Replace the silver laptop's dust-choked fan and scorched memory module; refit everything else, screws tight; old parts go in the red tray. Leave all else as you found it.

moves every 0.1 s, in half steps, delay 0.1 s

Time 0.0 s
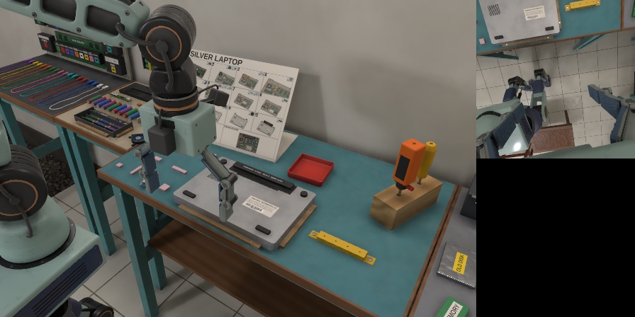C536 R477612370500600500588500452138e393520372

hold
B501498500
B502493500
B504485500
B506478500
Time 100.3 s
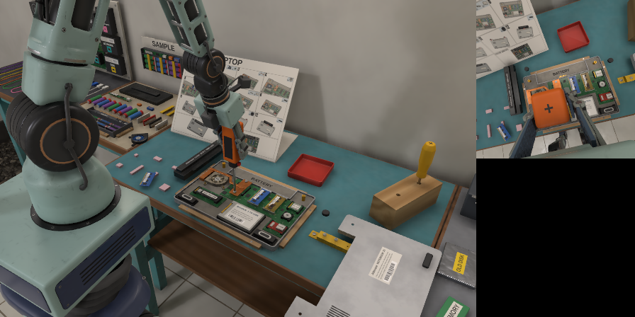C536 R495640457519594530582502442041e458498402

R496512498
R499506498
R500496500
R500480500
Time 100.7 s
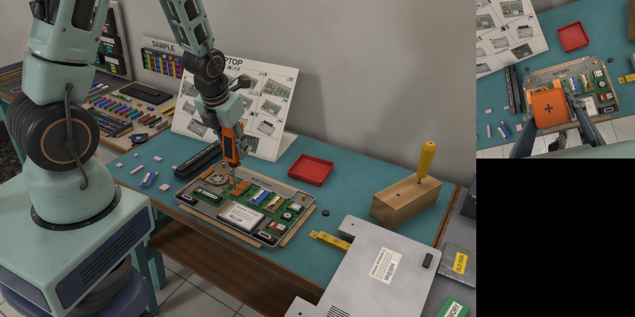C536 R495640457519594529582502442041e458498403

R506462498
R530460493
R559470489
R585480485
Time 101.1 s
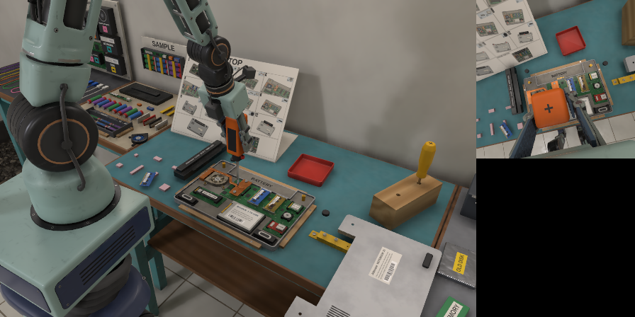C536 R499634456519594528582501442041e455496398

R601482483
R608484481502500499500
R608484481
R605484481
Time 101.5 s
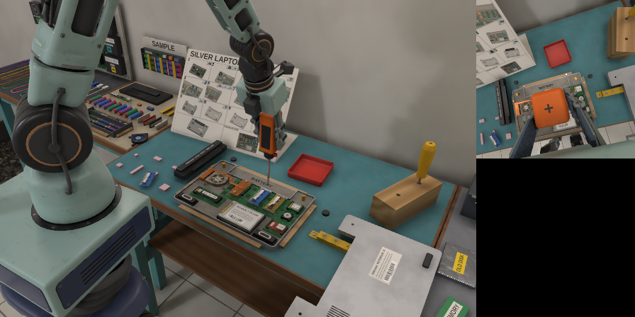C536 R518631453518594529582502442041e465498393

R603484482
R606484482
R608484481
R606484482
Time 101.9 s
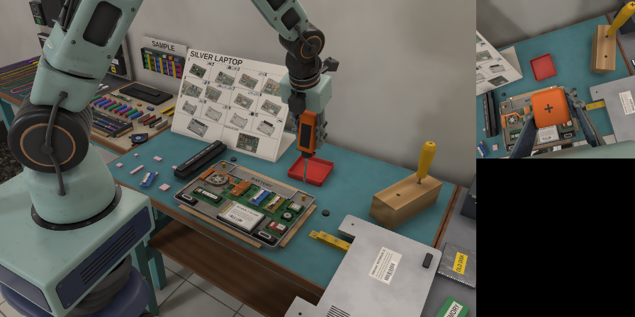C536 R544627448518594529582502443041e477504389

R608484481
R604484484
R603486482
R593488485500504497500
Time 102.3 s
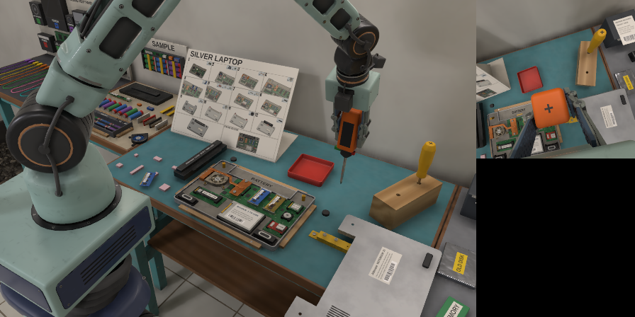C536 R567623444518594529582502443041e488512388

R581494486500510497500
R579496487500522497500
R581498486499532498500
R581502486499534498500
